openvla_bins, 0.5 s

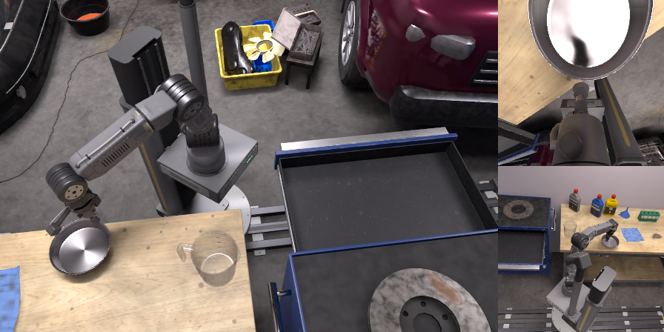R -427 154 1064, 1 58 82, -94 -26 20, 40. Base. Camera 1946, -1 -58 -82

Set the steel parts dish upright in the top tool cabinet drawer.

120 130 128 127 132 133 255 128 128 128
